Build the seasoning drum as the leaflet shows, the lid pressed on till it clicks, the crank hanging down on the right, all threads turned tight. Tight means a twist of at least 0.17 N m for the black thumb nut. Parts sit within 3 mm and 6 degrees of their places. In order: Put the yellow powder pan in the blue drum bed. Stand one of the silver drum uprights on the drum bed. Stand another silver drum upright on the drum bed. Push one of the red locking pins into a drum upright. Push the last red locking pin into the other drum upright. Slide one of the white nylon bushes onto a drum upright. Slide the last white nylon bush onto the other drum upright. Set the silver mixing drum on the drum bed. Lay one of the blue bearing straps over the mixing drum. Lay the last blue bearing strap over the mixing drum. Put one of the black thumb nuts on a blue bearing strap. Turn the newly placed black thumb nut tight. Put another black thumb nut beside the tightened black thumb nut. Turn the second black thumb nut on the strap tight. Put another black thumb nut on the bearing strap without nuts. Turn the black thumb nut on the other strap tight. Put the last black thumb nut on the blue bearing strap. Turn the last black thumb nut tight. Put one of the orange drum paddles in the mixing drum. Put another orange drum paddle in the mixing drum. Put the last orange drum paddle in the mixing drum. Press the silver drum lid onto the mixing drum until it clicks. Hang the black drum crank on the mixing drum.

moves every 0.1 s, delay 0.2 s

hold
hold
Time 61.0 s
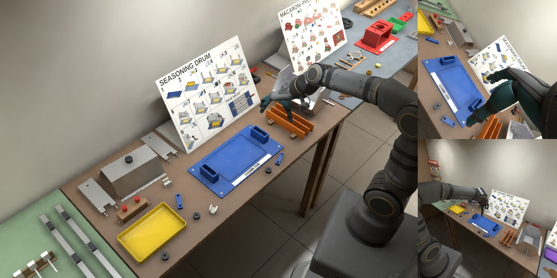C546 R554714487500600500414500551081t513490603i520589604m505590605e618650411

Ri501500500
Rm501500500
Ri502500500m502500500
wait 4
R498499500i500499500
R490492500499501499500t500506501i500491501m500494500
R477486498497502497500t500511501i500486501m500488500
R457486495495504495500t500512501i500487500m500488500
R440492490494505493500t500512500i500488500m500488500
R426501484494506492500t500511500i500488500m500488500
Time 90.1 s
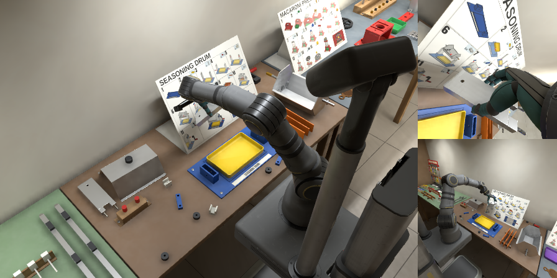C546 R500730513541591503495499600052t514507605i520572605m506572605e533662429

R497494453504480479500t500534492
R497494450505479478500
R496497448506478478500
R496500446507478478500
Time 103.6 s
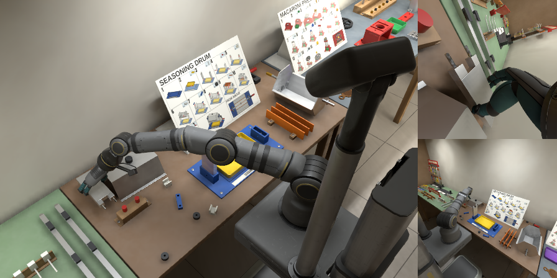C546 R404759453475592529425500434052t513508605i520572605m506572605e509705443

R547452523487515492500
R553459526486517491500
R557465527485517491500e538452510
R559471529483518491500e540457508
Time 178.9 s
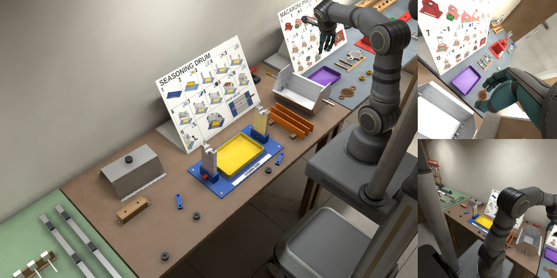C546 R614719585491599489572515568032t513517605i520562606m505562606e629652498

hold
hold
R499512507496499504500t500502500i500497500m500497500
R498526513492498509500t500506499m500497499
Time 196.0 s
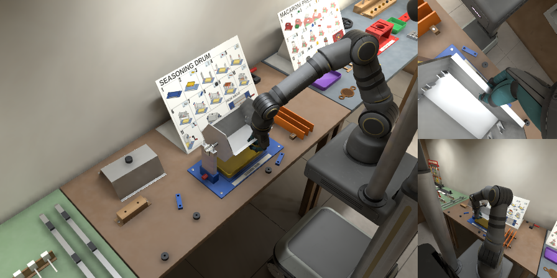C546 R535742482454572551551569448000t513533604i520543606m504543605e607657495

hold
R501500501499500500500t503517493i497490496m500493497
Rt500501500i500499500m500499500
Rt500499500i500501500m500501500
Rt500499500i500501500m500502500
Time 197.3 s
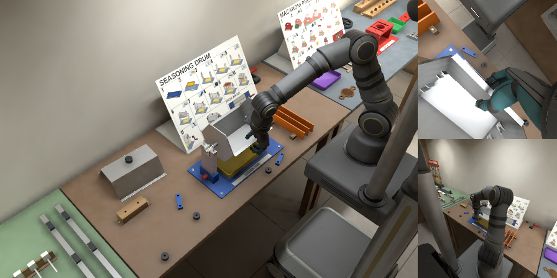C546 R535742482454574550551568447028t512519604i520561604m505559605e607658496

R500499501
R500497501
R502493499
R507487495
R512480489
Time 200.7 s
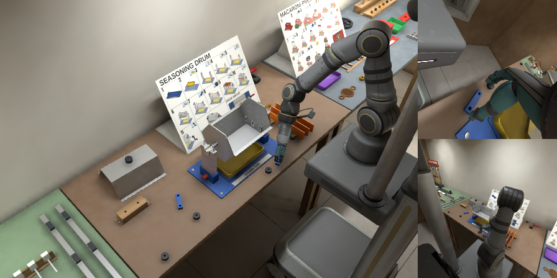C546 R565764490501600501457502410070t512498604i520580605m505581605e619655502

hold
hold
hold
hold
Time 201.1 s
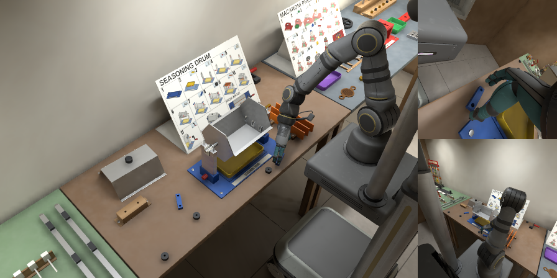C546 R564766491500600500455500411070t512498604i520580605m505581605e618656505

hold
R500500500
R500500500500501500500
hold
R500500500
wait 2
R500507501
R500513501
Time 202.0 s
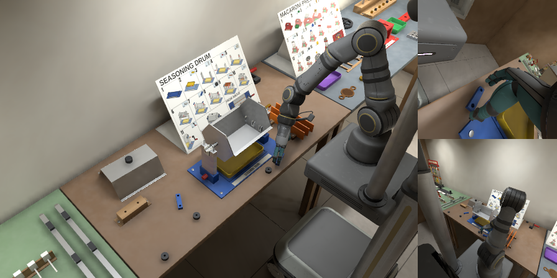C546 R564767490500600500454500411070t512498604i520580605m505581605e618656505

R501518501
R501517501
R501512501
hold
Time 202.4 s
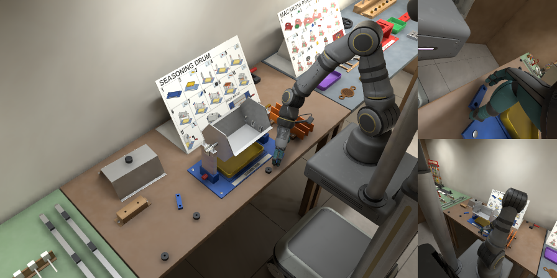C546 R564770491500600500454500411070t512498604i520580605m505581605e616658507

hold
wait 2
Rt500505500i500494500m500495500
hold
Rt500505500i500494500
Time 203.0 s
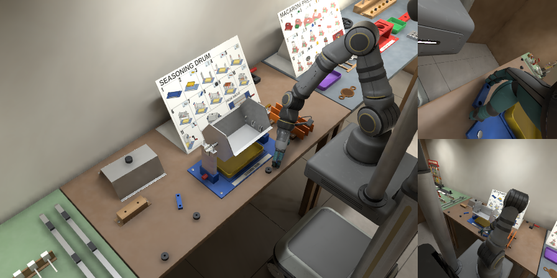C546 R564773491500600500454500411070t512498604i520580605m505581605e615659510

Rt500505500i500494500m500495500
Rt500505500i500494500m500495500
Rt501500500i500499500m500495500
Rm500495500
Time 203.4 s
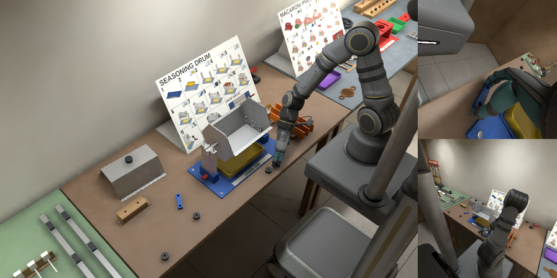C546 R564773491500600500454500411059t513504604i520573605m505577605e615659510

Rm500495500
Rm500495500
Rt499504500i500498500m500499500
Rt500513500i500494500m500496499
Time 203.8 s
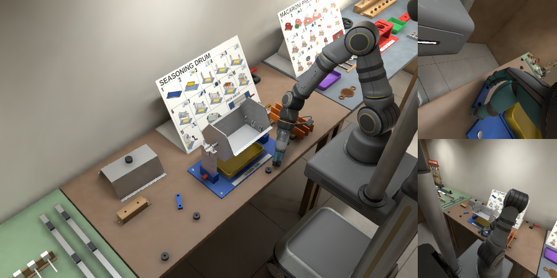C546 R564773491500600500454500411057t513503604i520572605m505572605e615659510

Rt500521499i500490500m500492499
R500494500t501522498i499489499m500490498
R501482500500499500500t501522497i499488499m500489498
R504467496500495500500
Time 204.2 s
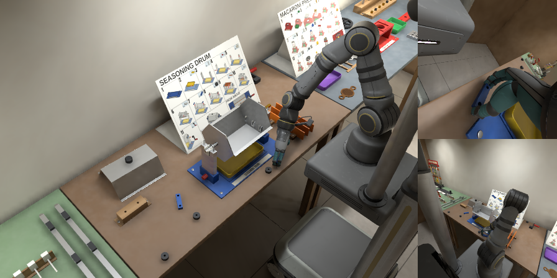C546 R564773491500600500454500411053t513505605i520571605m505572605e615659510

R510451492500488500500
R512439491500478500500
R510430495500470500500
R505427504500464499500
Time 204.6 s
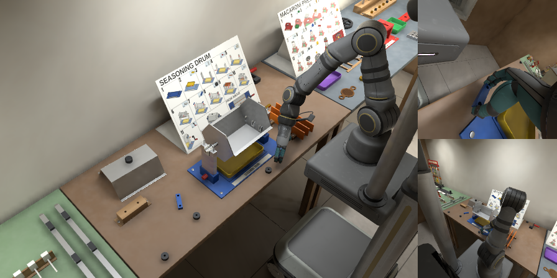C546 R565765490500600500458500409053t513506604i520571605m506571605e619655503

R499428513500461499500
R492432522500459499500
R485437530500459499500
R478444537500459499500
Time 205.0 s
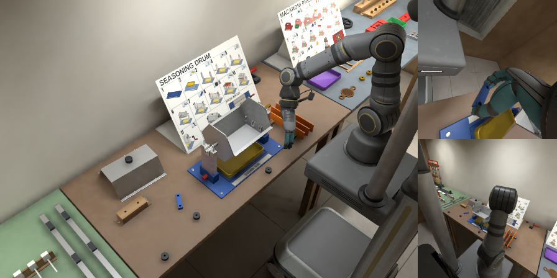C546 R567743489499600500490500400053t513506604i520571605m506571605e626651491

R472452545500459499500
R467466550500462499500
R464483551500465499500t502521498
R465500546500472499500
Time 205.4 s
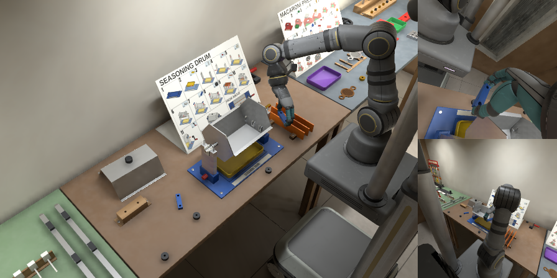C546 R562725499499600500533500406053t513506604i520571605m506571605e620653498

R471513537500478500500
R479517526500485500500
R487514516
R493508509500495500500
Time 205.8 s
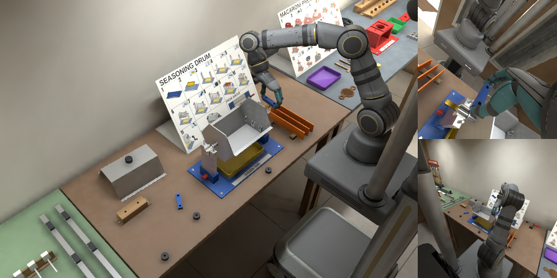C546 R551722513500600500562499422053t513506604i520571605m506571605e607663511

hold
hold
R500500501501499501500
hold
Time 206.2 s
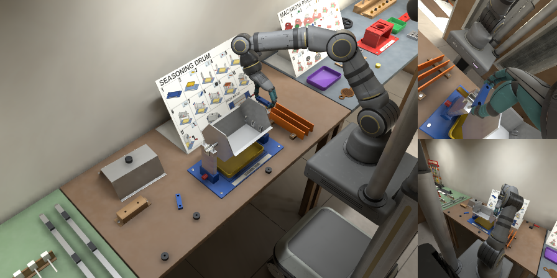C546 R548725517501600500568499427053t513506604i520571605m506571605e602668513

hold
R500500501500500500500
hold
hold
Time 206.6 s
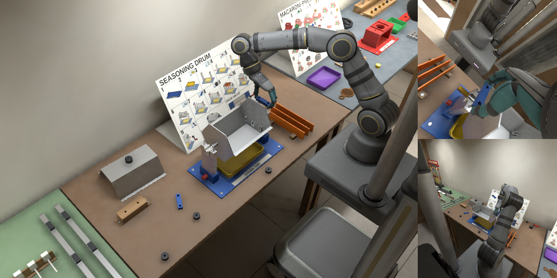C546 R548725517500600500569500428053t513506604i520571605m506571605e602668513

hold
hold
R501501500500501499500
R501503499501501498500
R501505499502502497500
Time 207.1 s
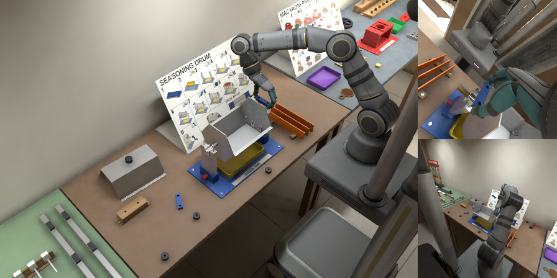C546 R548726517500600500569500427053t513506604i520571605m506571605e602668513

R501506500
R501507500
R501508500
R501508500
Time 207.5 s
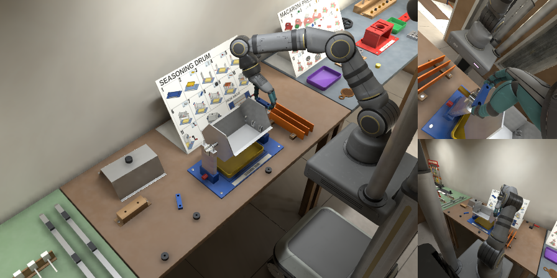C546 R548727517503600502568500426053t513506604i520571605m506571605e601668513

R501508501
R501507501
R500507501
R500507501
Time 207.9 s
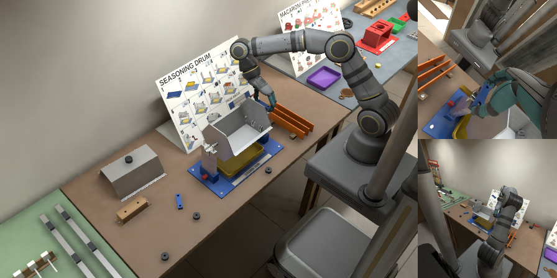C546 R548730516503600502567500426053t513506604i520571605m506571605e601669514

R500508501
R501507500
R501504500
hold
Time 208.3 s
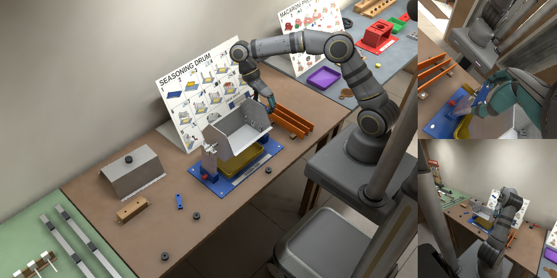C546 R548732517503600502567500426053t513506604i520571605m506571605e601669514

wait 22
Rt502522498m499490499
hold
hold
hold
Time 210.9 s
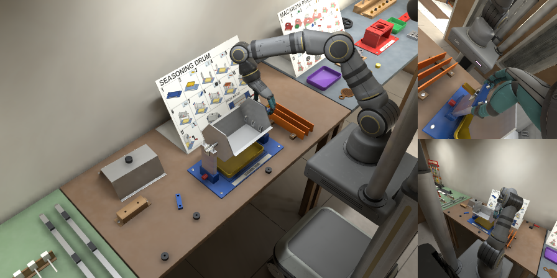C546 R548733516503600502567500426053t514505604i520571605m505571605e601669514

hold
hold
hold
hold
hold
hold
hold
hold
hold
hold
hold
hold
hold
hold
hold
hold
Rt500522497
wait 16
Rt500513499i499493499m500494499
Rt500502500i500499500m500499500
Rt500499500i500501500m500501500
Rt500499500i500502500m500502500
Rt500499500i500502500m500502500
R500500501t500498500i500503500m500503500
Rt500494500i500506500m500506500
Rt500496500
hold
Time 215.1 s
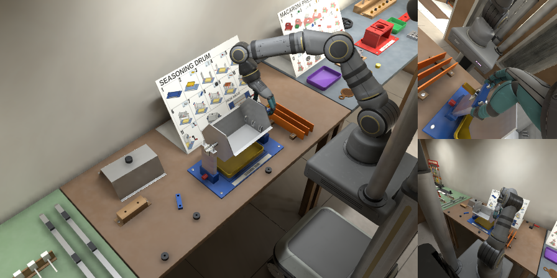C546 R548733516503600502567500426059t513503604i520574605m505574605e601670514

Rt499500500
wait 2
R501486500t500501500
R504472497
R512456486
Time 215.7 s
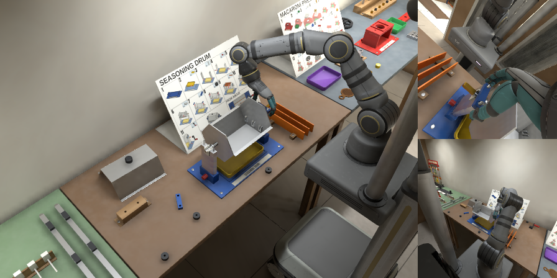C546 R548733516503600502567500426068t513499604i520579605m505579605e601670514

R520447472500501501500
R524446454499504501500
R522451440498508502500
R510469432497513502500
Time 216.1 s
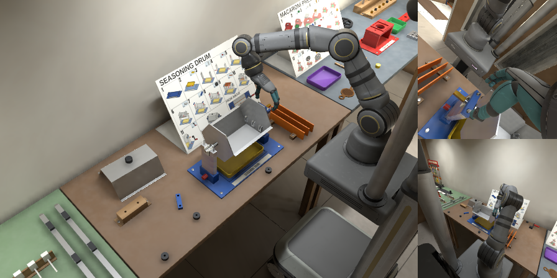C546 R551723513502600502567500426067t513500604i520579605m505579605e605665511

R497487430496516502500
R485506439496517502500
R480517452497516501500
R484516470498512501500
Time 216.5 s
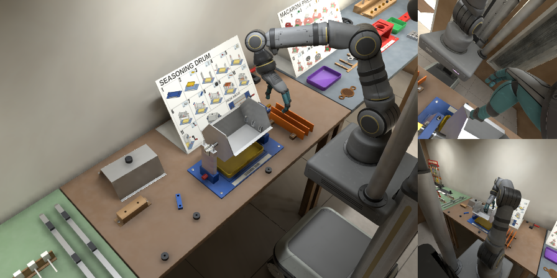C546 R555711494500600501559501419067t513500604i520579605m505579605e613656501

R490511484
hold
hold
hold
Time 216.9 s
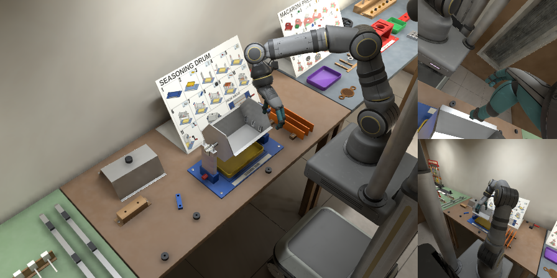C546 R549715482499600499547499412067t513500604i520579605m505579605e612657499

hold
hold
B500507500
B500519500
B500533500
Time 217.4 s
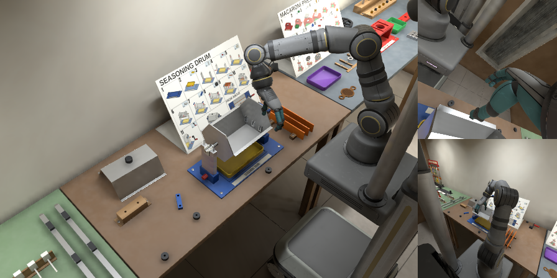C546 R549716481499600498546499411067t513500604i520579605m505579605e612657499

B500546500
B500556500
B500562499
B500565499
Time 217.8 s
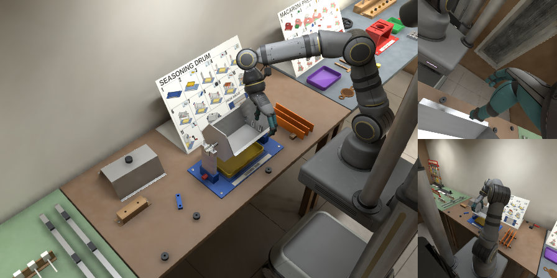C546 R541715474498600498546499411067t513500604i520579605m505579605e603657491

B500566500
B500563500
B500556500
B500545500
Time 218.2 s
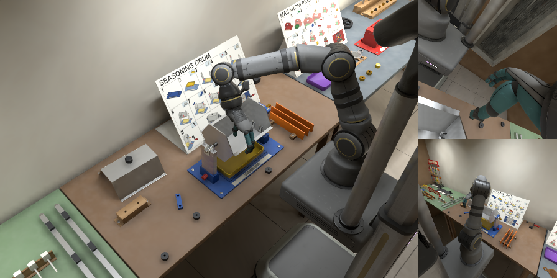C546 R522716456498600498546499411067t513500604i520579605m505579605e584657474

B500533500
B500519500
hold
hold
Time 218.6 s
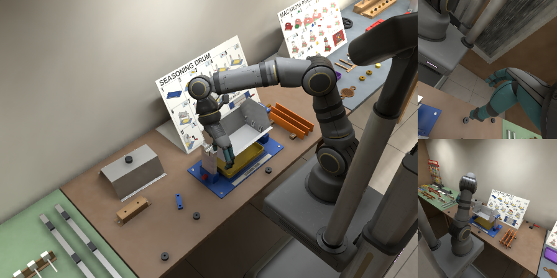C546 R507716442499600498546499411067t513500604i520579605m505579605e570656461

hold
hold
hold
hold
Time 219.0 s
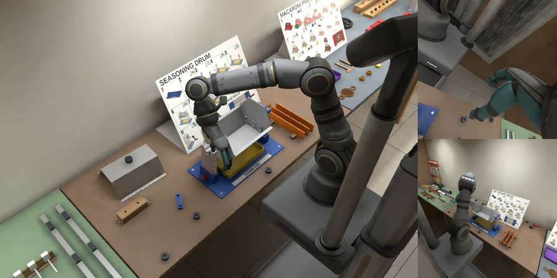C546 R506715442498600498546499411067t513500604i520579605m505579605e569657459

hold
R493510495500503500500t500498500i500502500m500502500
R484521490500506500500
R472538484500511499500
R463550481499514499500
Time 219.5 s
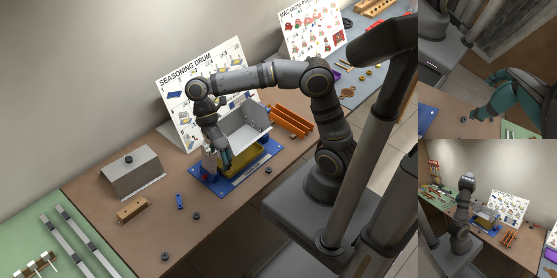C546 R506716441498600498546499411068t513499604i520579605m505579605e569657459

R458561485500515499500
R455568492500514500500
R455571501501513500500
R456572510501511500500
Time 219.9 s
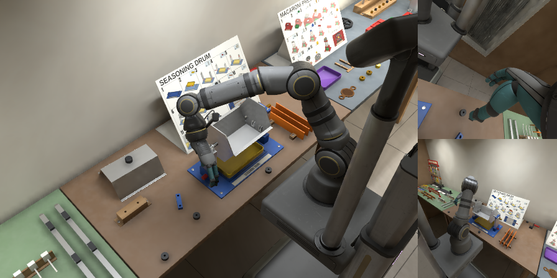C546 R496729436500600498535498406070t513498604i520581605m505581605e560663463

R459568517501508500500
R463562522501506501500
R469552522
R476540520
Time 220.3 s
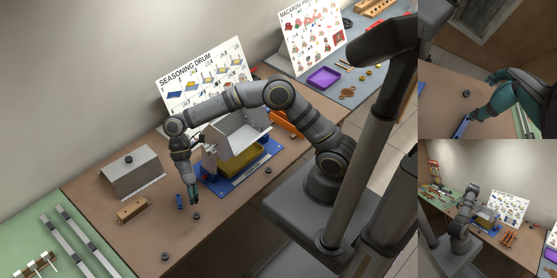C546 R483751437501600499523499403071t513498604i520581605m505581605e546676467

R484527515501501501500
R491515510
R496507505
hold
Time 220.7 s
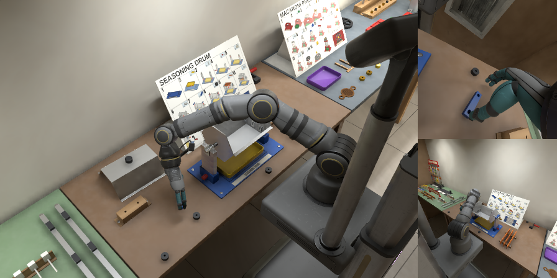C546 R474765443501600499520499402071t513498604i520581605m505581605e538689468

hold
hold
hold
R501506502
R501512503500501500500
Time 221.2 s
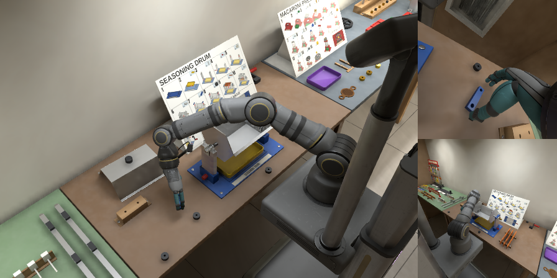C546 R473767444500600500520500402071t513498604i520581605m505581605e537691468

R501517503
R501517502
hold
R500507501
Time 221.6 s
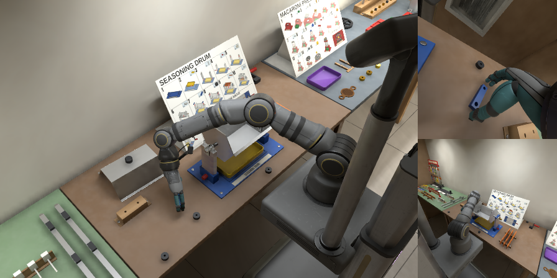C546 R473770445500600500519500402071t513498604i520581605m505581605e537693468

R500502501
hold
hold
Rt500507500i500494500m500495500
hold
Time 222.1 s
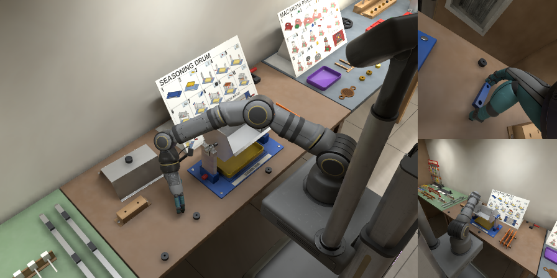C546 R473773445500600500519500402071t513498604i520581605m505581605e536694469

Rt500506500i500494500m500495500
Rt500506500i500494500m500495500
Rt500506500i500494500m500495500
Rt500501500i500499500m500495500
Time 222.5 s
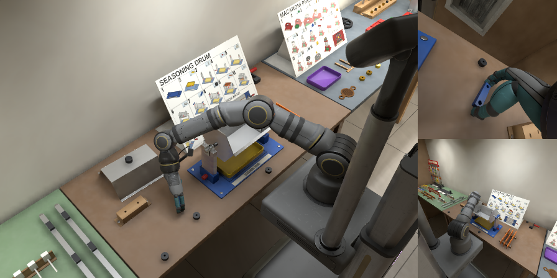C546 R473773445500600500519500402059t513504604i520574605m505578605e536695469

Rm500495500
Rm500495500
Rm500495500
Rt500503500m500500501
Rt500511500i500495500m500497500
Rt501519499i500491500m500493499
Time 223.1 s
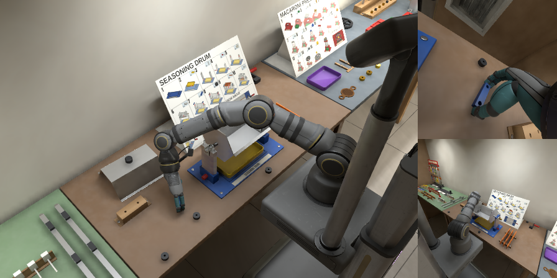C546 R473773445500600500519500402056t513505604i520573605m505573605e536694469

Rt501523498i499488500m500489499
hold
R501494500t502522497i498485499
R501483499i498482498
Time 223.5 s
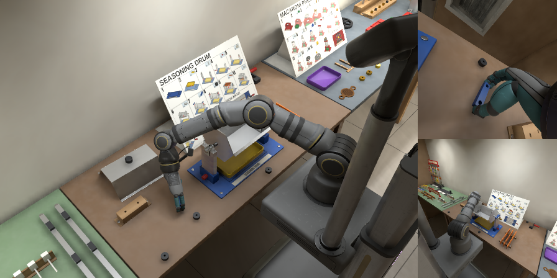C546 R473773445500600500519500402051t512508604i521573605m505570605e536694469

R502468502500498501500t503521496m500499500
R505452507500495501500
R511441515501490501500
R517435523502486501500
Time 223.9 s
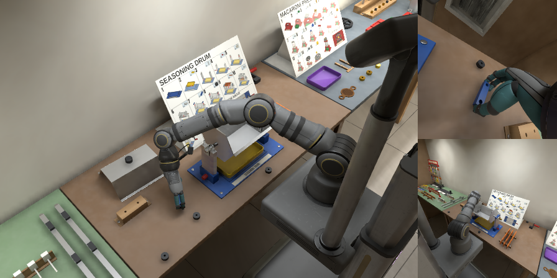C546 R473769445500600500519500402047t512510605i521574605m505564604e537692469

R523434530502482501500
R527435535502480501500
R532437537501478500500
R536439538501477499500
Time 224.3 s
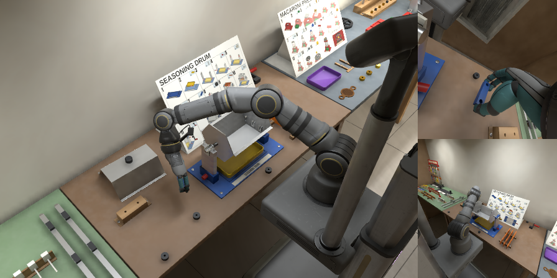C546 R477751451498600502531502405046t512511604i522575605m504564604e542683469

R539445537500477499500
R540452534499478498500
R537467529499481497500
R531485522499485497500t504520497i497481499m501499500
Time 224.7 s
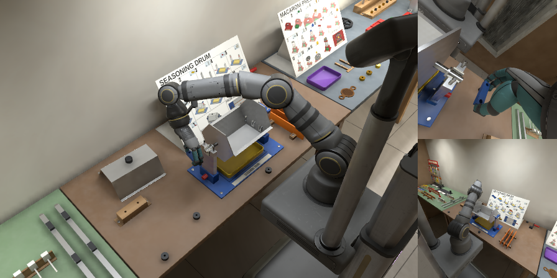C546 R487732462497600502552503415046t512511604i522575605m504564604e549676470

R522498515499490498500
R514504510499494498500
R508503505i497480498
R505502503500498499500
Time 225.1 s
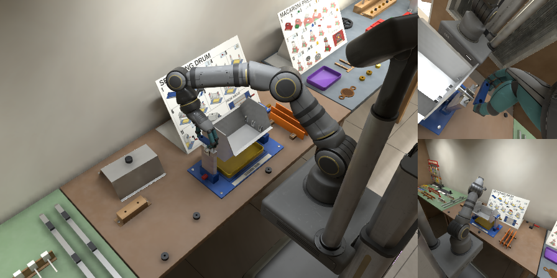C546 R497725469499600501566501425046t513511604i521575605m505564605e554671471

hold
hold
hold
hold
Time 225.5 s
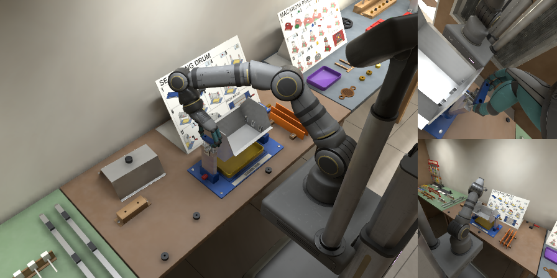C546 R499726470500600500569500427046t513510605i521575605m505564605e555671472

R499500501501502498500
R497502501503504495500
R496504502504506493500
R497506501504506494500
R498507501
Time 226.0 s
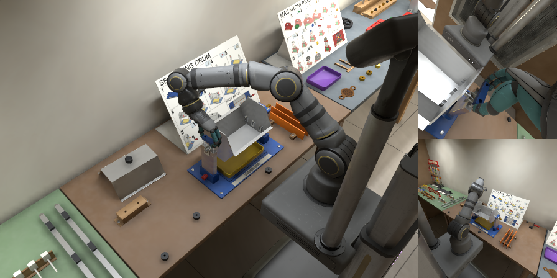C546 R499726471503600502567500426046t513510605i521575605m505564605e554671472

R500507501
R500507501
R501508501
R501508501
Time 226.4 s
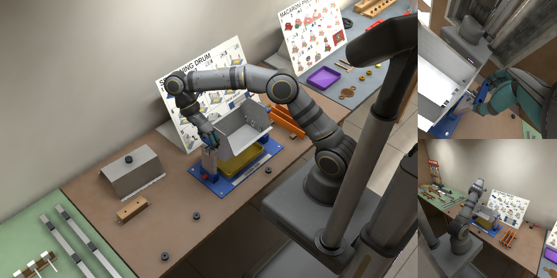C546 R498728471507600505564499423046t513510605i521575605m505564605e552673472

R501508501
R501508501
R500507501
R500507501
